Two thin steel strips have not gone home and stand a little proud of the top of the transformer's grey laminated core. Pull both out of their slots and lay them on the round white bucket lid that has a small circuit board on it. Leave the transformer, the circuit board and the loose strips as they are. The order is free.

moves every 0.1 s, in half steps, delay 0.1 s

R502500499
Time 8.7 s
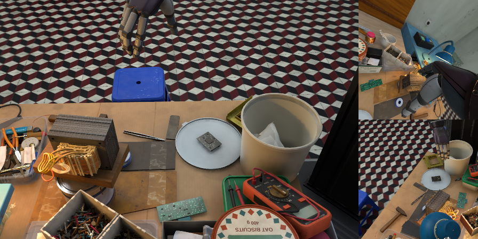C545 R489584387500600500429500429080t513490603i518589604m503590605r489590602l476588586e531554464

Rm500499500
Ri498500500m500484499r500491501l500498501
Ri496500500m500463488r500464495l502480506
Ri496500500m501453468r502446473l505455497
Ri497500500m502464463r502456456l506448473
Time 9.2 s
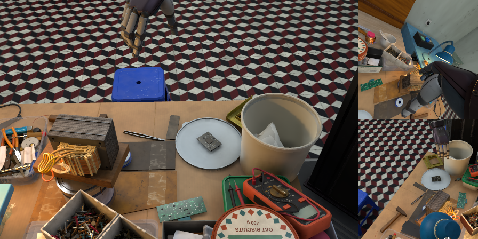C545 R489584387500600500429500429068t513490603i514589604m504553593r489554596l478566591e532554464

Rm501484473l504467460
Rm501496488l502489468
Rm500499494l500500488
Rm500500496r500500498l501500498
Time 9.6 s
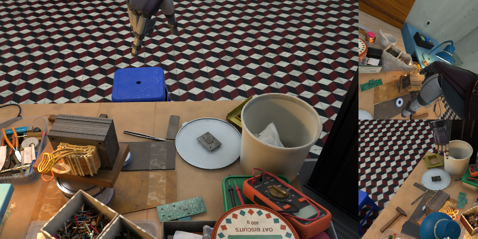C545 R489584387500600500429500429061t513489603i513589604m505537565r491533559l482532552e532554464

Rr500500498l500500498
R497502499501498502500
R491506500503498505500r500500498
R485512501502496508500e502514499
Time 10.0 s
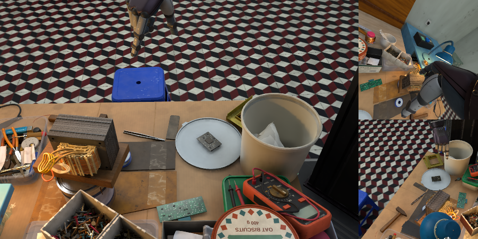C545 R489585387499600500430499429061t513489603i513589604m505537563r491533557l482532551e531554464

R480518501503492510500e502522499
R476522501505490513500r500501499e501526497
R472528498506488517500e499528494
R470532493507484519500e497532490
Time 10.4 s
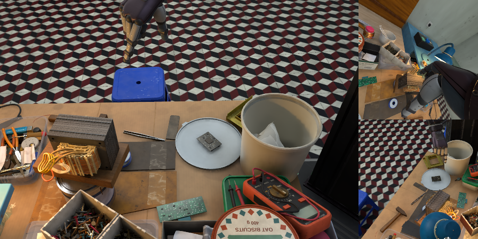C545 R483589388490599503435496424061t513489603i513589604m505537563r491534556l482532550e531558463

R469536487508480521500e495534487
R469538482509478522500e494538483
R471538474511476526500e491538478
R474536466513474525500e486536473
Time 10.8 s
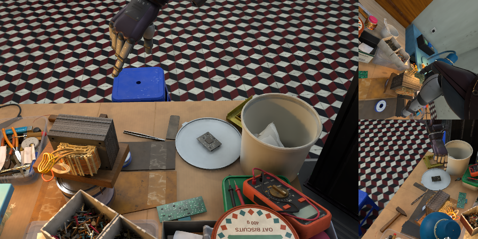C545 R476597385475596507448492415061t513489603i513589604m505537563r491534556l482532550e530565460

R475532459514472527500e484532468
R478530453514470527500
R482524451515470526500e483524466
R484518452515472526500e481514467
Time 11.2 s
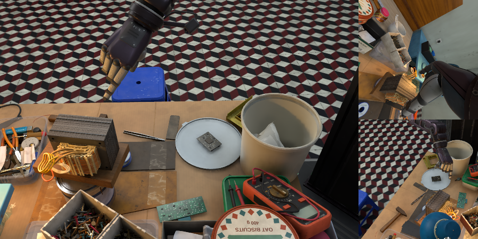C545 R471603376456590510467494406061t513489603i513589604m505537563r491534556l482532550e526571453

R486512455513474525500e483508471
R491510460511478521500e486504476
R493506468509482518500e487502480
R494502476506488512500e491500487
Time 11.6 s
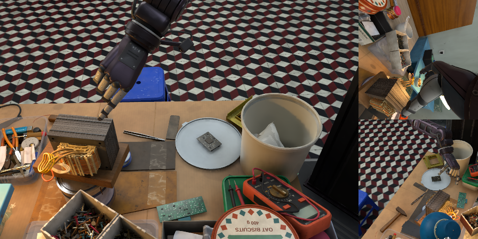C545 R468604368442581509483499402061t513489603i513589604m505537563r491534556l482532550e523572448

R499500485504492507500
hold
hold
hold
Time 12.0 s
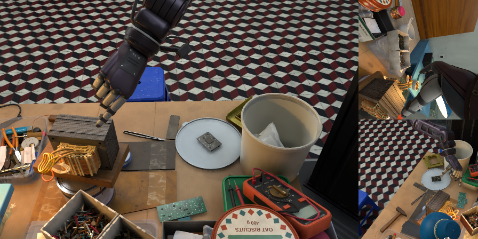C545 R467604366439579508486500401061t513489603i513589604m505537563r491534556l482532550e522572446

hold
hold
R502498499
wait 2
R489510501t500508501i499492501
R472522503t500512497i500489497
R458534506t500511495i500486491
R454538506501500502500t500512488i500488486
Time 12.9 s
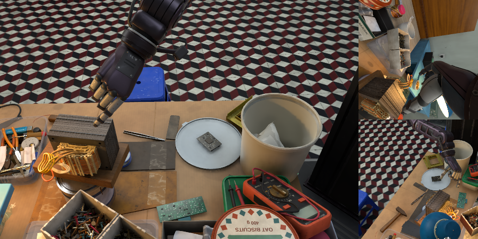C545 R464607367439579508486500401046t513499603i513578603m505537563r491534556l482532550e522574445

R457534504t500511489i500490490
R468526503t501512492i501490495
R483516502t501510496i502490499
Rt501509499i502488500
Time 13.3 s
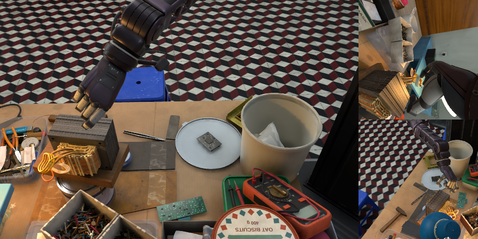C545 R456614368439579509486500401025t513513591i513564591m505537563r491534556l482532550e522577442

Rt501510499i501489500
Ri500495500
Ri500496500
Rt500502500i500499500
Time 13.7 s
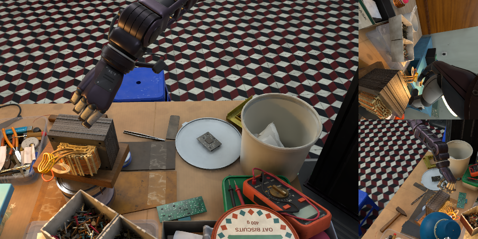C545 R455614368439579509486500401009t515523590i515554592m505537563r491534556l482532550e522577442

Rt499500499i501492497m500500499r500500499l500501499
Rt500499500i500499500m501500500
Rt500503499i500496499
R495508498500502500500t500503500i499503501m500500501l501500501
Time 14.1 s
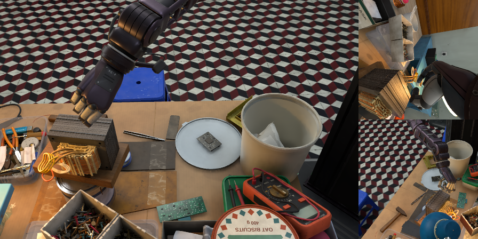C545 R455614368439579509486500401006t514524590i515550591m505537562r491534555l482533549e522577442

R484522499t501505498i501496498m500500499l501500500
R477534498500502500500t500501501i499502501m499500500l500500501
R474540498500502500500i500502501
R480538497
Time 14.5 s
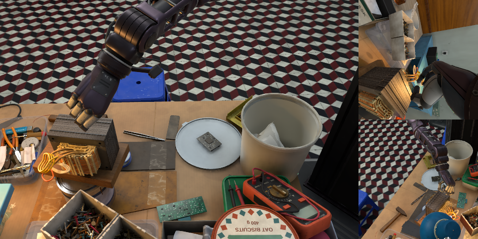C545 R452619368439579509485500401002t515528590i515550591m505537562r491534555l482533550e521580438

R488530499
R496522500t500505500i500495500
R500514500
R502508499i500495500
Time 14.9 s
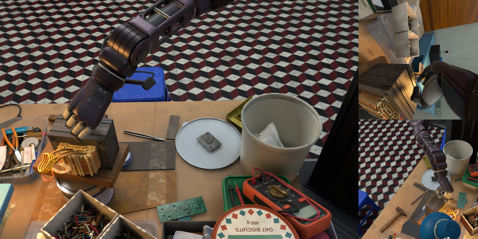C545 R449625368439579510484500401001t514529591i515550592m505537562r491534555l482533550e522582436

R502504499t500503500i501495500
Rt500503500i501495499
R502502499t500503500
Rt500504500
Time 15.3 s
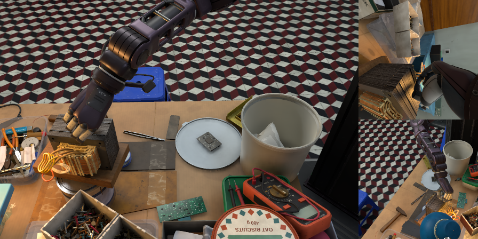C545 R449626368439579510484500401000t514533591i516544592m505537562r491534555l482533550e522583436

Rt500502498i500497498l501500499
Rt502511492i502488492m500500498r500500499l501500498
Rt504519485i505481485m501500497r500500497
Rt504521484i505480484l500500498
Rt504521483i505480483m500500497l500500498
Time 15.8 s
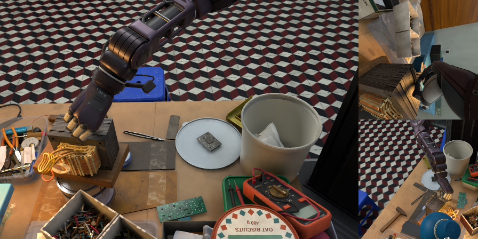C545 R449626368439579510484500401000t514535590i516543591m506537559r492534553l482533548e522583436

Rt505522482i506479482r500500498
R504502500t505523481i506479481m500500497r500500498l501500498
R513502498r500500498
R525502496
R533502494i506479480m500500498r500500498l500500498
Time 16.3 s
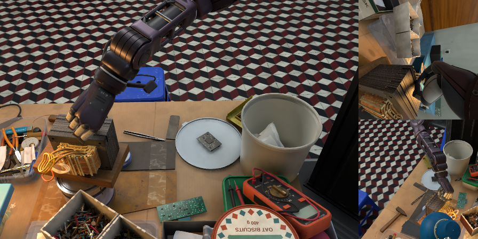C545 R451626368439579510484500401000t514535591i516543592m506537556r492533550l483533546e522583437

R536502495
R533502494500502500500
R531502495m500501498r500501499l500501499
R522502495
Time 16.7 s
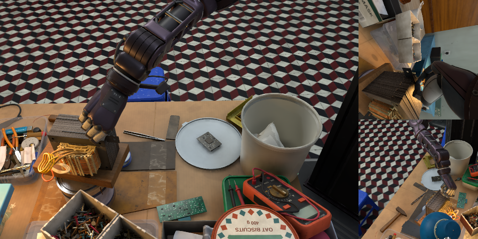C545 R457626367439579510484500401000t514535591i516543592m506537554r492533549l482534544e524584439

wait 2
Rr500501499l500501499
hold
R502498499t503513491i503487491
R504494500t500499500i500499500r500499501l500499501
R506492499500500496500t500498500i500502500
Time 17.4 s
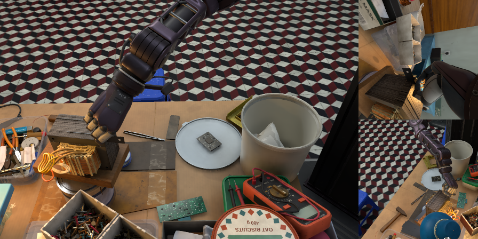C545 R459626366439579510484500401000t514535591i516543592m506538553r492535547l482535543e524584440

R508490498498500487500t500495500i499506500m500500501
R512494496497500477500t500494500i499509500m500498503r500500503l500500501
R514498497495500469500m500498506r500500503l501498503
R516500496494500462500m500499506l501499504
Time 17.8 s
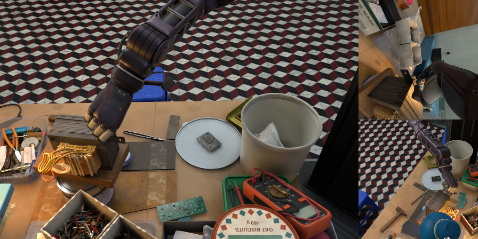C545 R460625366448585509484500401001t514529591i515550592m506536555r492534550l481534544e523581439

R516500496493500461500m500500505r500501503l500500503
R514504497493500459500m500501504r500500503l500500503
R513510498493500459500r500500503
R508514498494500462500
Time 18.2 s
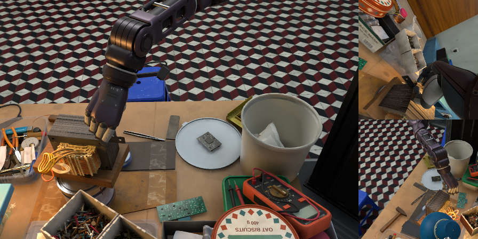C545 R464626366473596505484500401004t514527591i515552592m506536561r492534553l482533549e521580436

R504514498496500471500r500500502l500500501
R504510498497500481500
R502504499498500492500
hold
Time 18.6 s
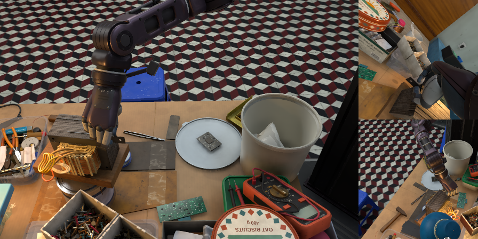C545 R465629365491600502484500401004t514527591i515552592m506537562r492534556l482533550e520582432

hold
hold
Rt501505500i501495500
hold
Rt500504500i500495500
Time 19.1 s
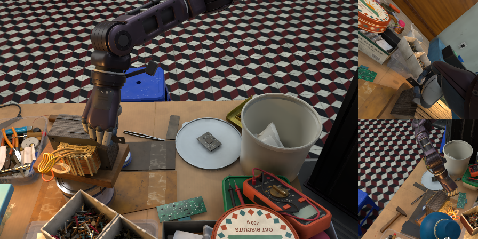C545 R465629365491600502484500401001t514529591i515550592m506537562r492534556l482533550e520582432

Rt500503500i500495500
Rt500503500i501495500
Ri501496499
R508500498t501504496i501495496m500500499r500500499l500500499
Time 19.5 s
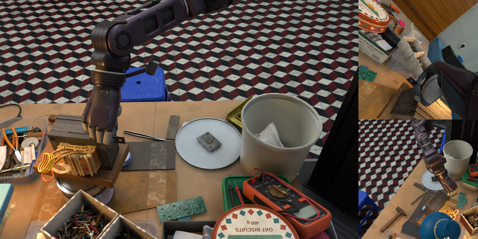C545 R465629365491600502484500401000t515533591i516544592m506537562r492534556l482533550e520582432

R521500496t502513490i502488490m500500498r500500497l500500498
R535500493t503520484i504482484m500500497l501500498
R547498492t504521484i505482484l501501498
R558496491t504522483i505480483m500500497r500500498l501501498
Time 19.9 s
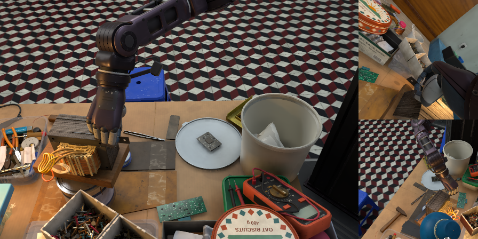C545 R469629365491600502484500401000t515534590i516543591m506537560r492534553l482533548e521582435

R563496491r500500498
R564498490m500500497r500500498l500500498
R564498490t504523482r499500498l500500498
R563498491
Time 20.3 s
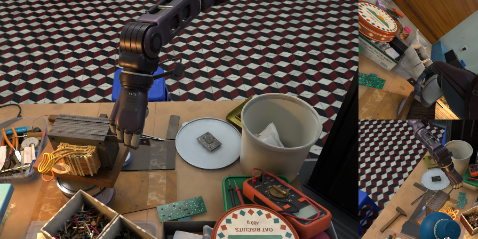C545 R481629363491600502484500401000t515534590i516543591m506537557r492534551l482534546e523580441

R560496490i505480481m500500498r500500498l500500498
R545496491
R522496495
Rm500501498r500501498l500501499
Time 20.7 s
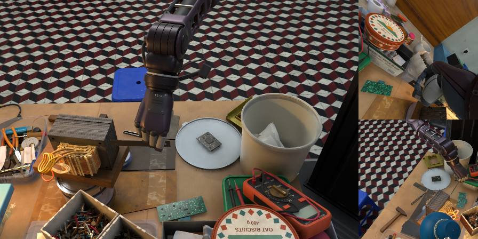C545 R491628361491600502484500401000t515534590i516543592m506537555r492534549l482534544e524580444

R502500499
hold
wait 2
R507506510502508499500r499501499
R514512522504518495500
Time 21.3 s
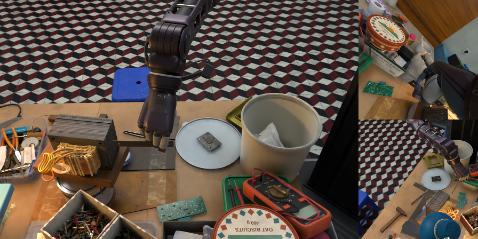C545 R492628361491600502484500401000t515534590i516543592m506538553r492535547l482535543e524580444

R519520533508526494500
R522524538508532494500
R524526542511534495500
R524526544511536495500
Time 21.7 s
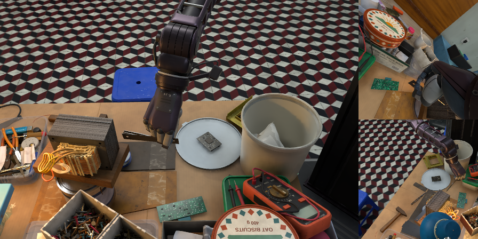C545 R495633368496600508465506406000t515534590i516543592m506538553r491536547l482535543e527578450

R524528544510536493500
R524530542510536493500
R523532540510536493500
R523532540510536493500
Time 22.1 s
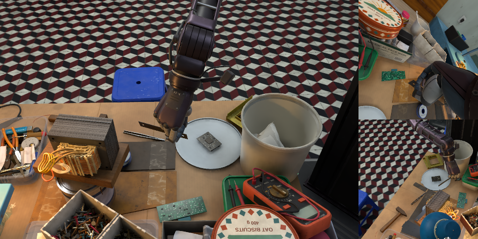C545 R500638377504599514444514418000t515534590i516543592m506538553r491536547l482535543e530577454

R523532540510536493500
R522532538511536495500
R521536537512536494500
R520538535512534492500
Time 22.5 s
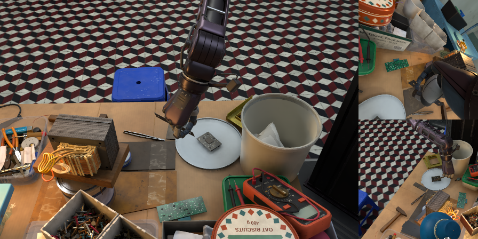C545 R505645385512597519426522436000t515534590i516543592m506538553r491536547l482535543e533579456

R518540531510534493500
R517544529510536493500
R515548526511536495500
R515552526511536495500
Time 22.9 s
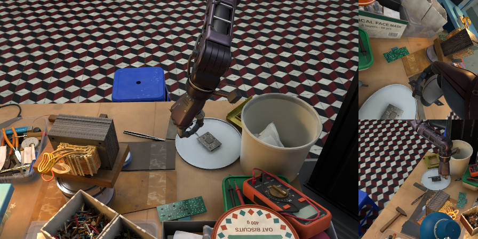C545 R509653392523595521414530457000t515534590i516543592m506538553r491536547l482535543e536585455

R514558524510536493500
R513562520510534493500
R509560513509526495500
R505552506505518497500
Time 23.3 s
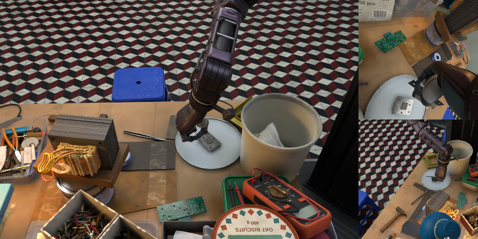C545 R511665397532592521409536481000t515534590i516543592m506538553r491536547l482535543e541594452

R502532504
hold
hold
R502500499
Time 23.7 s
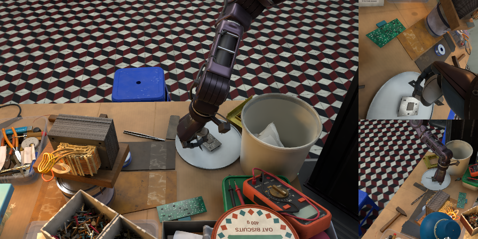C545 R512671397534592520408537487000t515534590i516543592m506538553r491536547l482535543e542596451

hold
hold
R502522499
R502544499
R501550497
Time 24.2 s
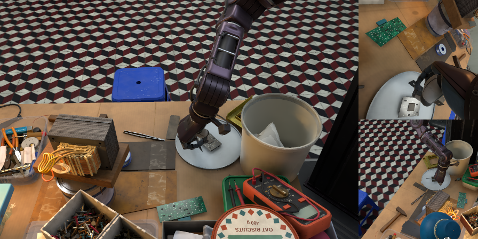C545 R512675397534592520408537487000t515534590i516543592m506538553r491536547l482535543e543598449

R501540497
R502528499
R502520499
R500510500
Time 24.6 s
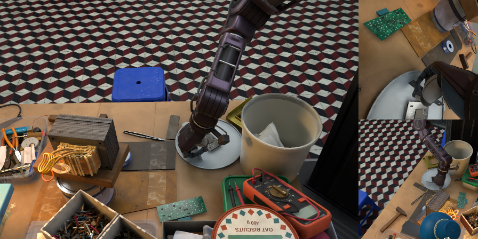C545 R512682397534592520408537487000t515534590i516543592m506538553r491536547l482535543e545602447

hold
hold
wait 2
R499502498
hold
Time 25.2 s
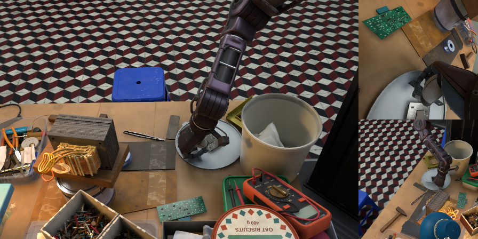C545 R512682397534592520408537487000t514534590i516543592m506538553r491536547l482535543e545602447

hold
hold
R500500500t502512492i502488491
R500498500t500501500i500499500
R499496498t500498500i500502500
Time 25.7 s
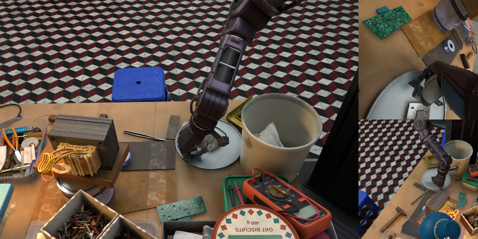C545 R512682397534592520408537487000t515534590i516543592m506538553r491536547l482535543e545602447

R499494498t500495500i499504500
R498492496t500489500i499512500m500499502r500500501l500500501
R496492497t500489501i498512500m500499505r500499505l500499503
Rt500494500i499508500m500498506r500499504
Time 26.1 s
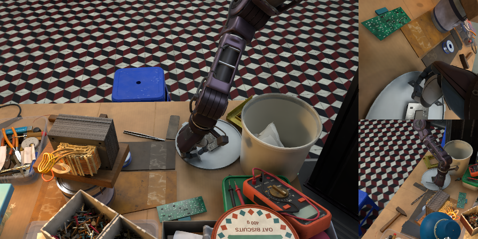C545 R511681397534592520408537487004t514527591i515550592m506537554r491535547l482535543e545602447

Rt500499500i499502500m499499506l501499504
R502498499m499500504r501498503l500500503
Rm500501503
Rm500501502r500499503
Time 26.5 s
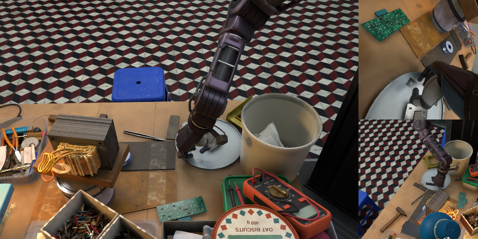C545 R511680397534592520408537487009t514524591i514555592m505536561r492533552l482534548e544601447

R500488500r500501503l501499502e491490505
R500466500e486478512
R496438497501496502500t500502499i500497499r500501501e480466522
R493418495501490506500t501508497i502491496m500500498r500500499l500500499
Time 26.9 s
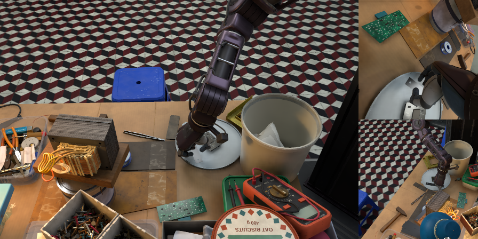C545 R511676397534592520408537486009t514524591i514555592m505537562r492534555l482533550e542598449

R487404493502484508500t501503498i501496498m500499500r499500500l500500499
R479396490503478510500t501509496i502491496m500500498r500500498l500500499e454428519
R470394486503472514500t500498501i500500501m500500501r500500501l500500501e449422515
R462402483504468516500t500504499i500495499m500500499r500500499l500500499e458430510
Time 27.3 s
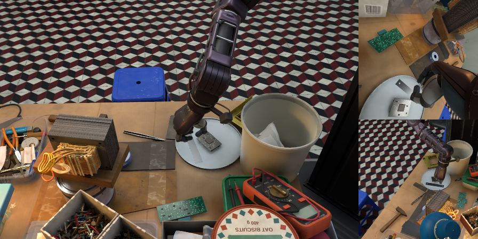C545 R507657396525594525408531476000t515531588i516547589m505536561r492534554l482533549e534585453

R461412481504464516500t499496503i498505503m500500502r500500501l500500501
R459418481504464516500i499505502
R460426482502466517500
R457430482503466519500
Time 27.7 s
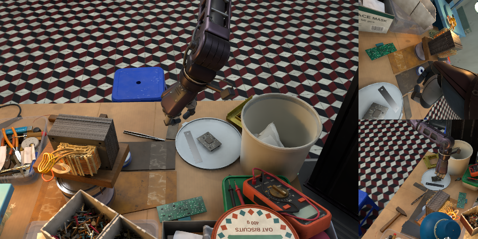C545 R499640393507595531414521455002t515528590i515551591m505536562r492534555l482533550e529575455

R457436482503464519500
R456442480503464519500
R453448479502464517500
R449454479502466517500
